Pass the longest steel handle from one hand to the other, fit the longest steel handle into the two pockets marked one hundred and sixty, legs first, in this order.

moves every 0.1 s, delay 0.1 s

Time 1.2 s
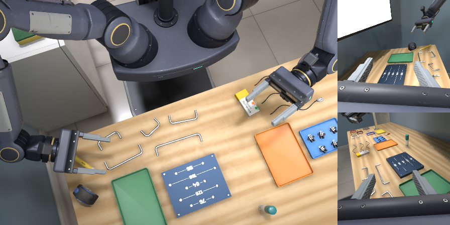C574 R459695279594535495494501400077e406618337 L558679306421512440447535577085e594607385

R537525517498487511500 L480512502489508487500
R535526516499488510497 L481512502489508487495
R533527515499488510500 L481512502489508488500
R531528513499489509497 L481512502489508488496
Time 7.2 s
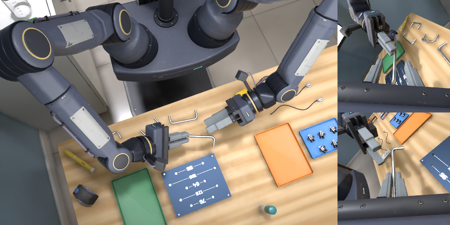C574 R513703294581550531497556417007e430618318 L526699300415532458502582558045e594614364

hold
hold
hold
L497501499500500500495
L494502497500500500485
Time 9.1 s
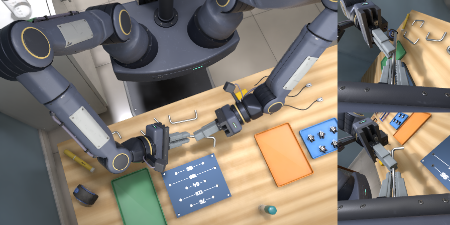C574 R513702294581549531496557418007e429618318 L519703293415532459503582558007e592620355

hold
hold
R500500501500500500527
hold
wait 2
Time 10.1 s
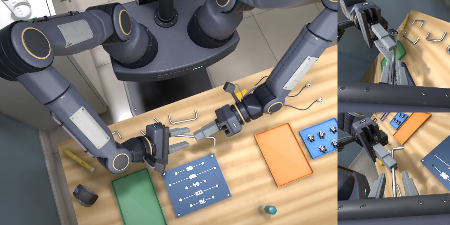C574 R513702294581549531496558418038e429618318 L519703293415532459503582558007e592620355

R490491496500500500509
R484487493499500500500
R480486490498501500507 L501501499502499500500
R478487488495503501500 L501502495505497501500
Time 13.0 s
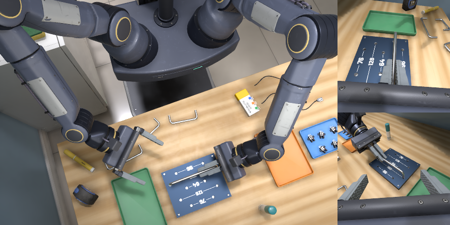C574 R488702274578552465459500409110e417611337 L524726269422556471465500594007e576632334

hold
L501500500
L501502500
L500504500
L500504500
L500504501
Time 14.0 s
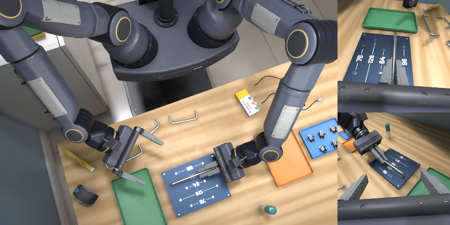C574 R488702274578552465459501409110e417611337 L524730268422555471465499594007e577635332

L501503501
L500501501
hold
hold
L500499501
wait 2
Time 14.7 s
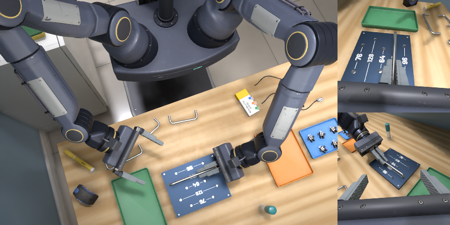C574 R488702274578552465459501409110e417611337 L524731268422556471465500594007e577635332

hold
L500499501500500500527
hold
hold
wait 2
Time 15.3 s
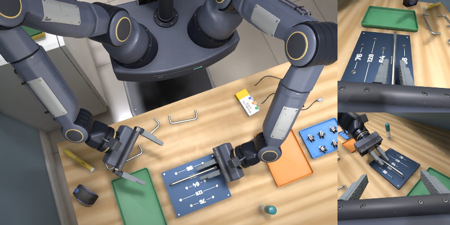C574 R488702274578552465459501409110e417611337 L524731269422556471465499594028e577635332

hold
L501499501
L502497501
L504494502
L506488503499500500503
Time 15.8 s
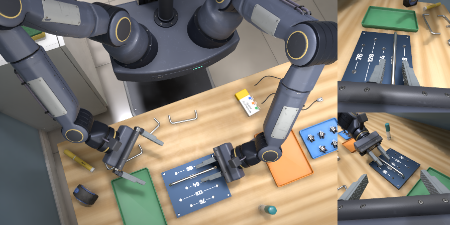C574 R488702274578552465459501409110e417611337 L525730269422556471465499594034e577635332

L509481504499500500512
L513475506
L518471508500500500529
L521469509
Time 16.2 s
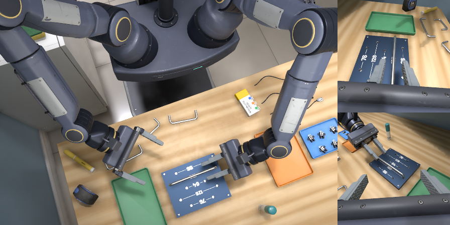C574 R488702274578552465459501409110e417611337 L529722270422555470464500593034e578630336

L523468509500500500540
L521472508500501500540
L517478507500501500540
L512485505500500501529
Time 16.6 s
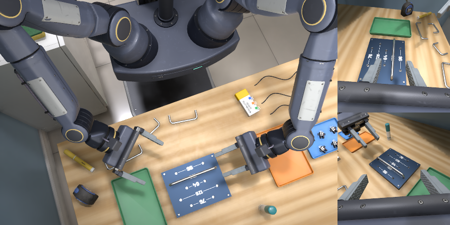C574 R488702274578552465459501409110e417611337 L538710274422556471465500594058e581621345

L507490504
hold
hold
hold
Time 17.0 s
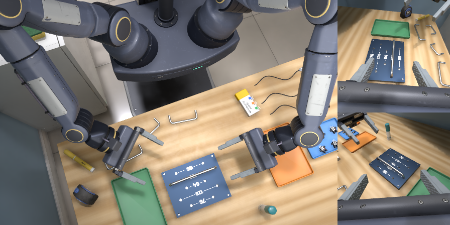C574 R488702274578552465459500409110e417611337 L541706275422555470465500594079e582619348

hold
hold
hold
hold
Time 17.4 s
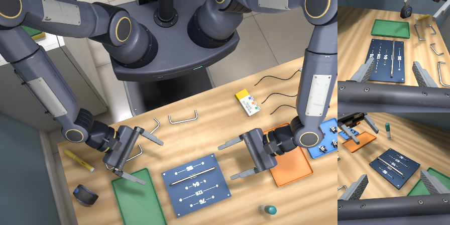C574 R488702274578552465459501409110e417611337 L541706275422555470465500594079e582619348

hold
hold
hold
hold
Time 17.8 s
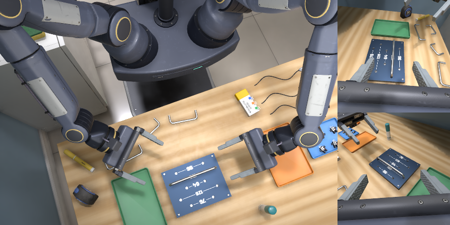C574 R488702274578552465459500409110e417611337 L541706275422555470465500594079e582619348

done
